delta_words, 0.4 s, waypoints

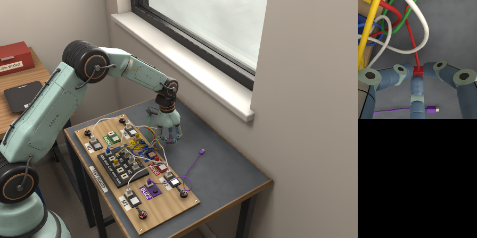R -31 894 1023, 7 100 -4, 86 -4 51, 10, tips 0 -13 146, 12 9 146, -9 5 145. Base. Camera 934, 0 61 79, 100 0 0

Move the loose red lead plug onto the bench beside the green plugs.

R up 6 tipaway 0 close 10t500507497i490493494m506496497
